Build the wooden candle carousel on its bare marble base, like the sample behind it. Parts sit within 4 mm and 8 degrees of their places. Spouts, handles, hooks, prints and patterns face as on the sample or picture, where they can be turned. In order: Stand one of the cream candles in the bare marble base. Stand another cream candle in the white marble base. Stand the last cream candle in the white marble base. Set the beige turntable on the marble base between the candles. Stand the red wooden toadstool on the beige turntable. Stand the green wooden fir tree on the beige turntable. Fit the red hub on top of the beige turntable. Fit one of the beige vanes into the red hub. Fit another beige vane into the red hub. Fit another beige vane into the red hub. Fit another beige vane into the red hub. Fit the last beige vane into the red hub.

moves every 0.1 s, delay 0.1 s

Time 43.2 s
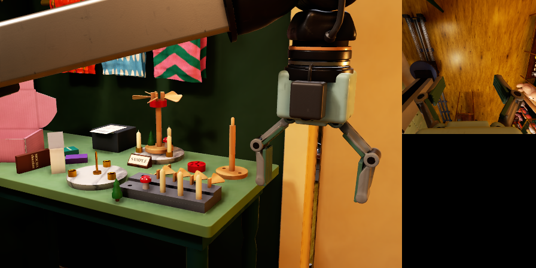C513 R527539363500600500588500452096e503488363

hold
B504500500
B515500500
B530500500
B545500500
B555500500
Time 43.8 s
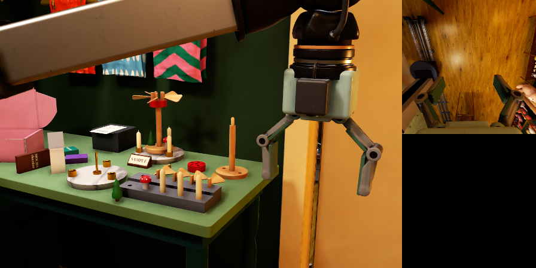C513 R531539370500600500588500452096e505488368

B561500499
B563500499
B560500499
B552500500
B540500500
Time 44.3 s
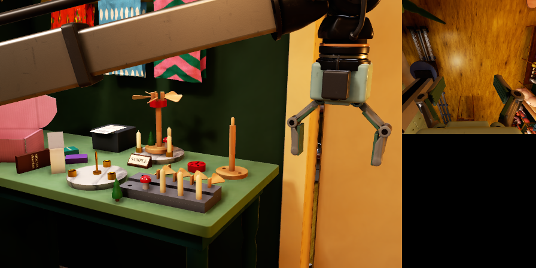C513 R546539397500600500588500452096e520488394

B526500500
B511500500
hold
hold
hold
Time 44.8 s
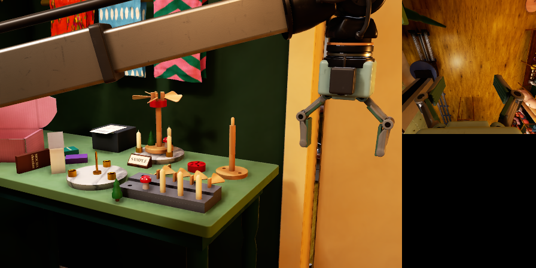C513 R550539404500600500588500452096e526488405

hold
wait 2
R494502508500499500460
R487505517500497500460
R476508532500495500460
R467512543500493500500
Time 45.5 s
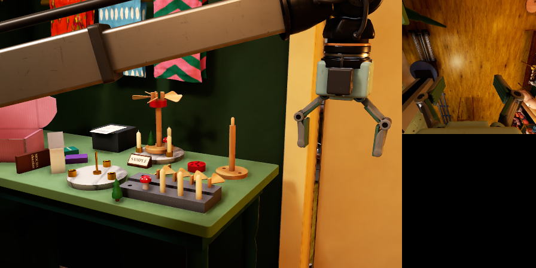C513 R549540406500600500588500453096e524489406

R460514552500492500460
R456515557500491500470
R454516560500491500500
R453516560500490500500
R453517560500490500500
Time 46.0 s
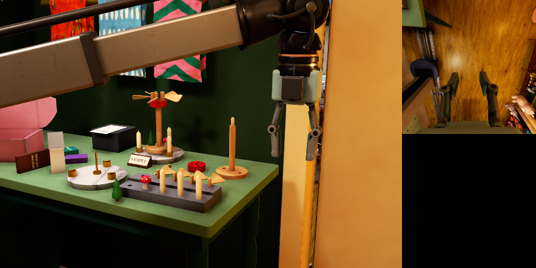C513 R535545425500600500593500462034e510493423

R453517560500490500500
R453517561500490500500
R453516561501491501500
R453516561501491501500
R454516560501491501500
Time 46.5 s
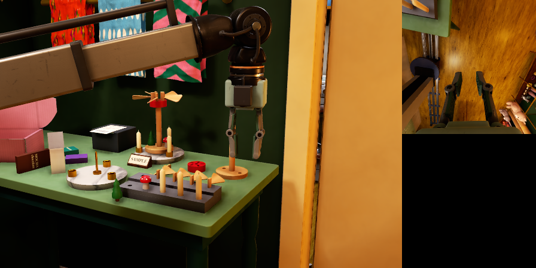C513 R517551449500600499597499475031e493500444

R454516560500490500500
R454516560500490500500
R453516561500490500500
R453516561500491500500
R453516561501491500500
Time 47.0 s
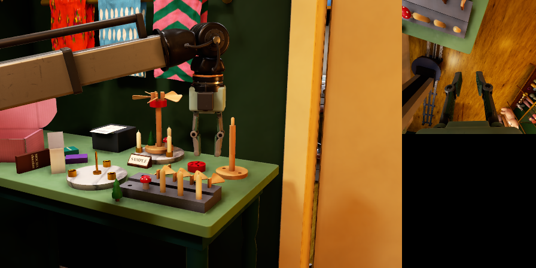C513 R500557472500600499599500487031e477505464

R453517560501491500500
R454518560501490500500
R455519558500490500500
R461522550500492500500
R469524540500494501500
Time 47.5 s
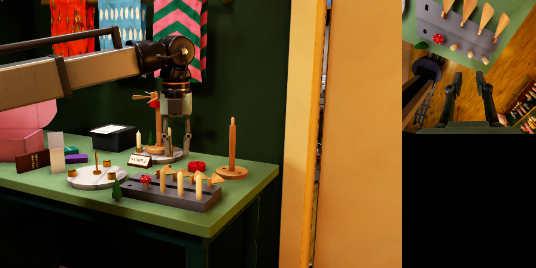C513 R482564496501600500600499500031e460511483

R480523525
R489518514
R495512506501499500500
hold
hold
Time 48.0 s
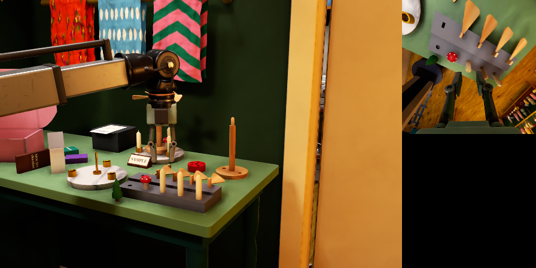C513 R474572506500600500600500505031e454518493

hold
hold
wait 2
R500508500
R500516500
R500525500
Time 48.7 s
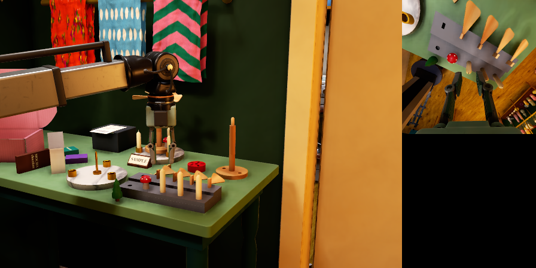C513 R474573507500600500600500506031e453519492

R500528500
R500526499
R500521499
R500513500
hold
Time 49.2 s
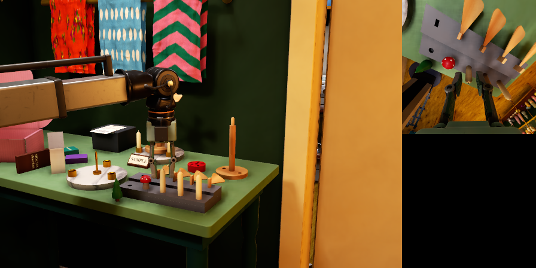C513 R474583506500600500600500506031e453527492

hold
R500500500500499500478
hold
hold
hold
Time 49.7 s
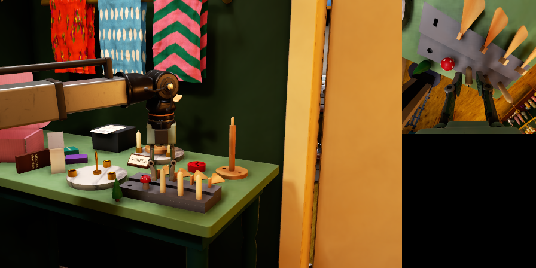C513 R474584507500600500600500506031e453528492

hold
hold
hold
hold
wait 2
R500493500
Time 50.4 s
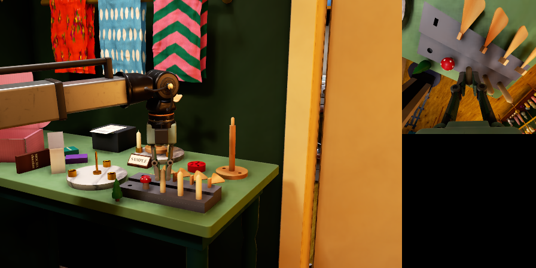C513 R474584507500600500600500507013e453528492

R500484500
R500470500
R497460502
R484457512500497500500
R468462523499494500500
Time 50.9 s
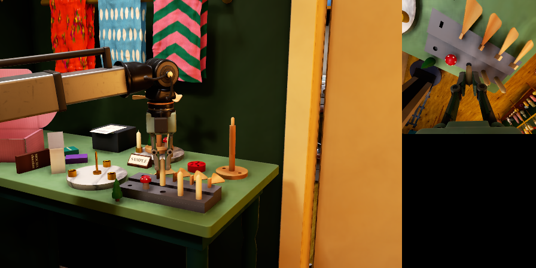C513 R474575507500600500600500507013e453522492

R453476534499491500500
R444489540500490500500
R441500543500489501500
R439506544500489501500
R440510543500489501500
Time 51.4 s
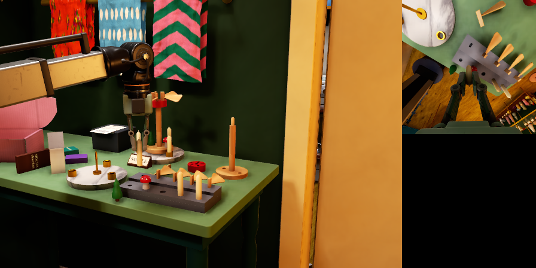C513 R456568520500600500598500518013e439514503

R443514541500489500500
R453517533501491500500
R465520525501493500500
R480520515
R490517508
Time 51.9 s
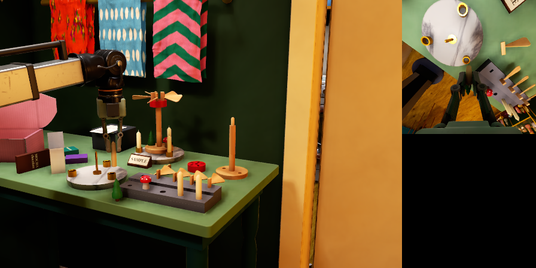C513 R437573534500600500595500530013e421519515

R496511503
hold
hold
hold
hold
hold
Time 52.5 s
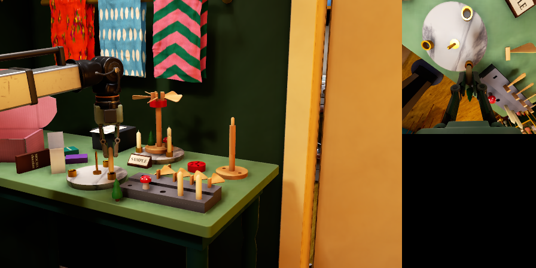C513 R435577535500600500595500531013e419522516

hold
R500501500
R500503500
R500505501
R500506501
R500508500
R500510500501500499500
R500513500
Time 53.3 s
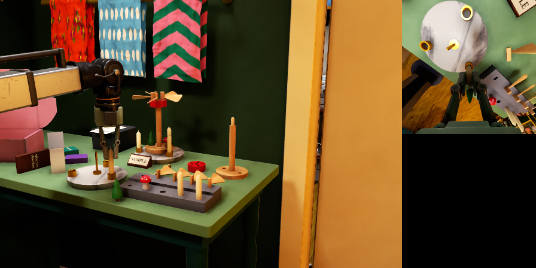C513 R435579536500600500595500531013e419524516

R500515500
R500519500
R500520500
R500520500499500501500
R501517500
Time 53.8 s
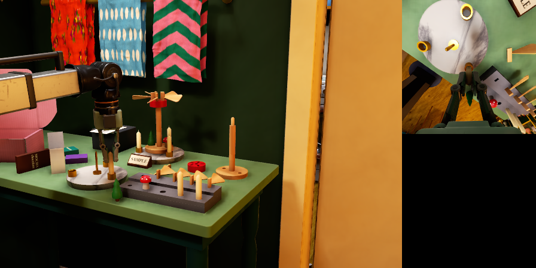C513 R435581535501600502595498531013e419526516

R501511500
R501505500
hold
R500504500
hold
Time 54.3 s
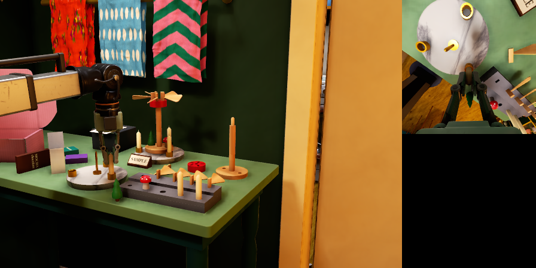C513 R435582535501600501595499531013e419527516

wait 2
R500503500
R500504500
R500506500
R500508500
R500510500
R500512500
R500514500
R500516500
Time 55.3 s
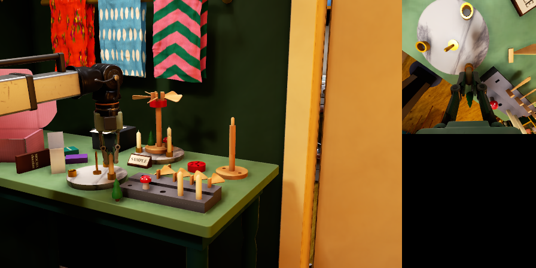C513 R435582535501600501595499531013e419527516

R501518500
R501519500
hold
R501514500
R500512501
R500509501
R500507500
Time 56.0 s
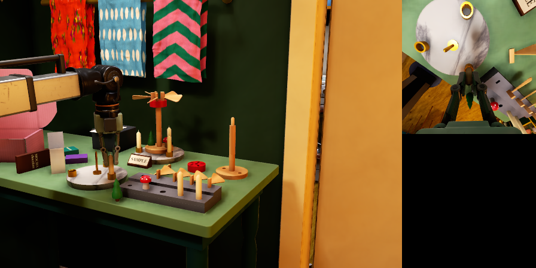C513 R435583535501600501595499531013e419528516

R501504500
R501502500
R501500500
hold
hold
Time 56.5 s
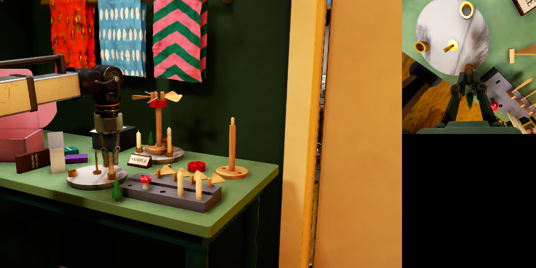C513 R435583535501600501595499531013e419527516

hold
R500500500500500500510
R500500500500500500507
hold
hold
hold
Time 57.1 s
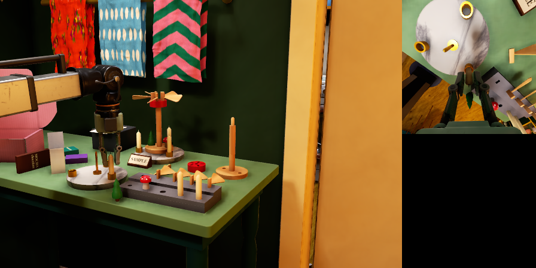C513 R435583535501600501595499531020e419527516

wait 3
R500490500
R500479500
R500464500
R504457498500501500500
R523462485500503500500
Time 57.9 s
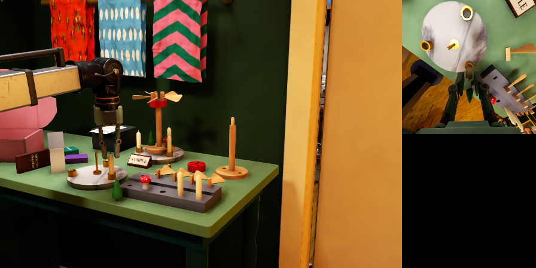C513 R435576536501600501595499531020e419523516

R545474470500506500500
R564486457499509500500
R572493452499510500510
R574496450499510500500
R573498450499510500500
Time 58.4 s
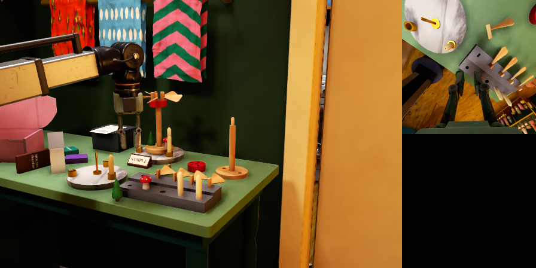C513 R454567523500600500597500523020e433514507

R571500451500510500500
R567502454499509500500
R558507460499508500500
R547512468499506500500
R531515479500504500500
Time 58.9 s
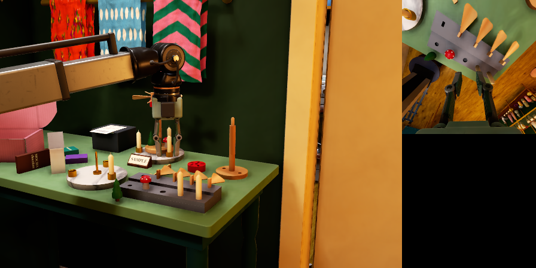C513 R479568505500600500599500511030e457514493

R518515488
R508511495
hold
hold
hold
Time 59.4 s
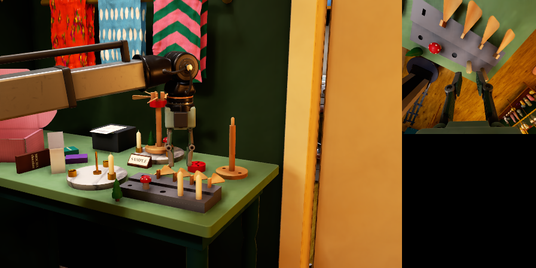C513 R485572501500600500600500508030e464518488

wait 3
R499508500
R499516500
R499525500
R500528500500501499500
R500526500
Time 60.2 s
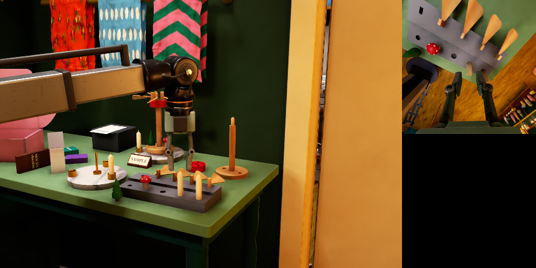C513 R485576501500600500600500508030e464521488

R500521500
R500513500500500500500
hold
hold
R500500500500500500478
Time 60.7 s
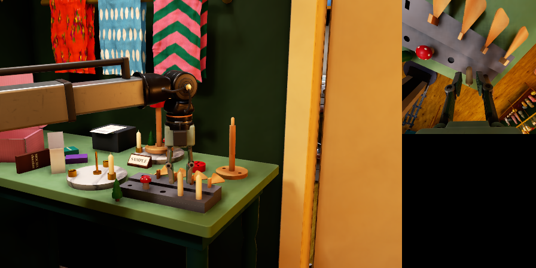C513 R485584501500600500600500507030e464528488

R500500500
hold
hold
hold
hold
R500493500
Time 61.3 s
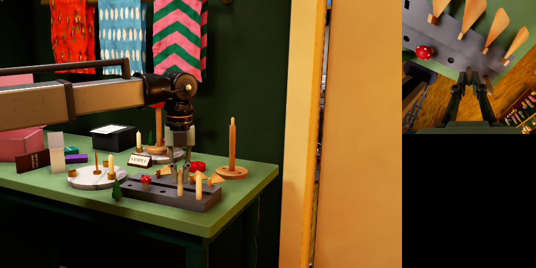C513 R485584501500600500600500507013e464528488

R499484501
R495471505500499500500
R488464513500497500500
R476466525500494500500
R464473537500491500500
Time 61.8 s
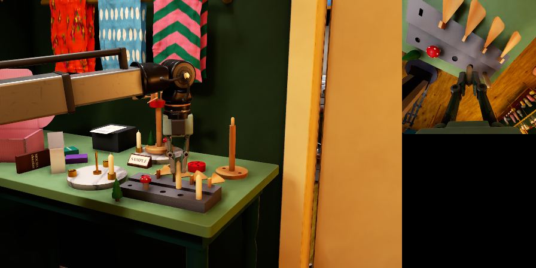C513 R483575503500600500600500509013e463522489

R455484546500489500500
R451492551500489500500
R450497552500488501500
R450500553500488501500
R449501553500488501500
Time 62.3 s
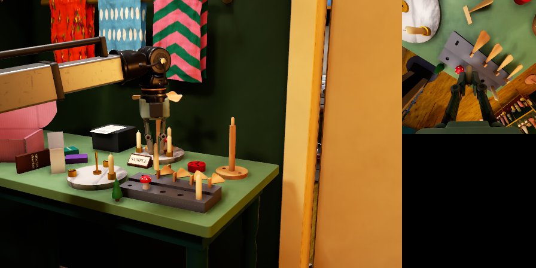C513 R467570521500600499597500523013e449516503

R449501553500488500500
R449501553500488500500
R449501553501488500500
R449501553501488501500
R449502553501488501500
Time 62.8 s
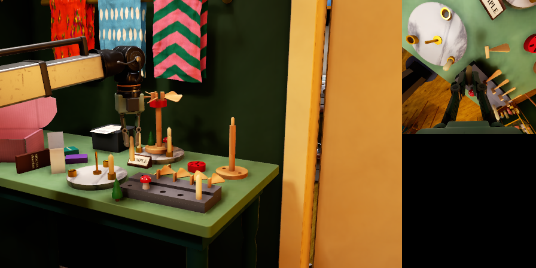C513 R447570541501600499592500538013e432516521

R450504553500488501500
R451506552500488500500
R459511544500490500500
R468515533500492500500
R480517520
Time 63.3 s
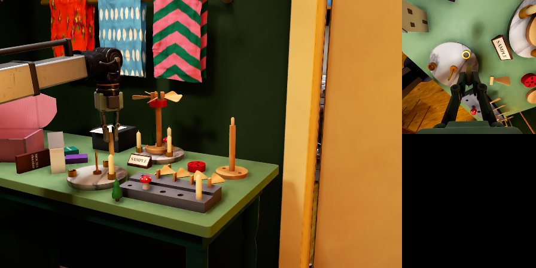C513 R430573561500600499586500552013e417518539

R490515510
R496511504
R499506501
hold
hold
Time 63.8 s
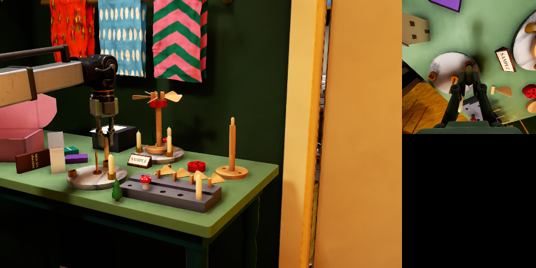C513 R426577565500600499584500554013e413522544

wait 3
R500500500
R500501500501500501500
R499502500
R500504500
R500505500
R500506500
R500507500
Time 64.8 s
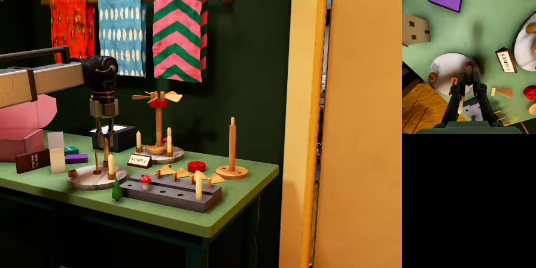C513 R426578565499600500584500554013e413523543

R500507500
R500509500
R500511500
R500513500
R500515500
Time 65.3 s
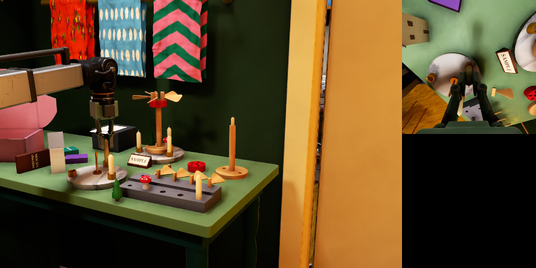C513 R426579565500600501584500554013e413524543

R500514501
R500515501
R500517501
R500519501
R500520501
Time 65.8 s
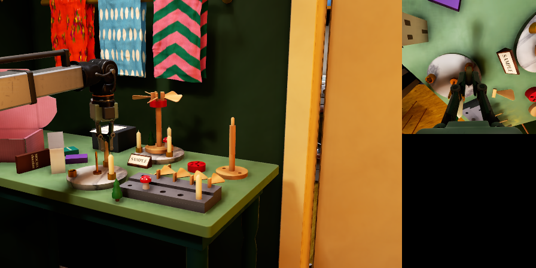C513 R426581564500600501584500554013e413526543

R500520501
R500518501
R500516501
R500514501
R500512501
R500509501
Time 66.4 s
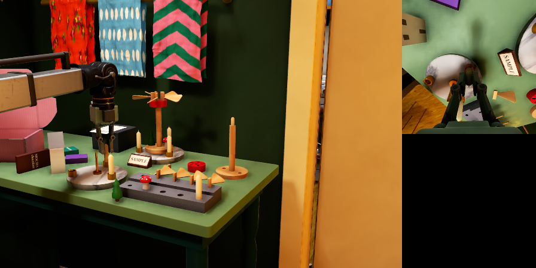C513 R426583564500600501584500554013e413528543

R500507501
R500504501
R500502500
R500500500
hold
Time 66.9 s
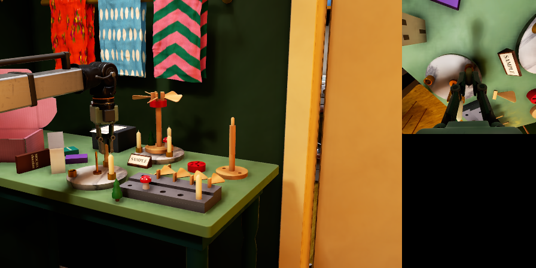C513 R426583565500600500584500554013e413527543

hold
hold
R500500500500500500510
R500500500500500500507
hold
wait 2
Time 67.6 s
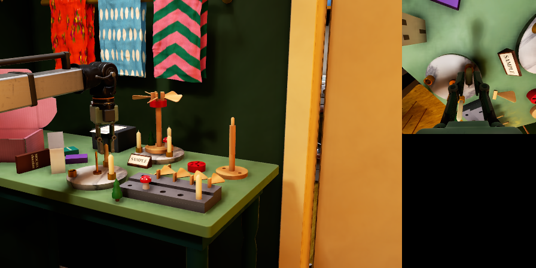C513 R426583565500600500584500554020e413527543

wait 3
R500491500
R500481500
R500467500
R503459497
R518463484500503500500
R535473467500507500500
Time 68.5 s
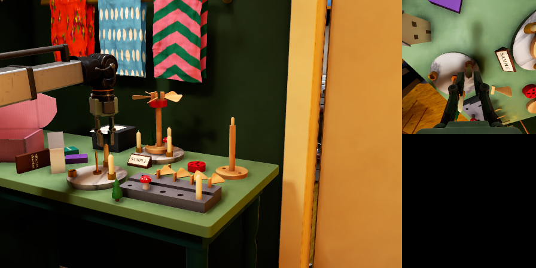C513 R426575564500600500584500554020e413520543

R549485453500510500500
R556493446500511500510
R557497445500511500500
R558498445499511500500
R557499446499511500500
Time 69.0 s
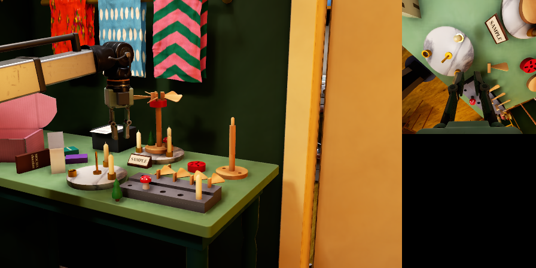C513 R442568548500600501589500545026e427514529

R556499447499511500500
R554499448500511500500
R553499449500511499500
R553499449500510499500
R554499449499510499500
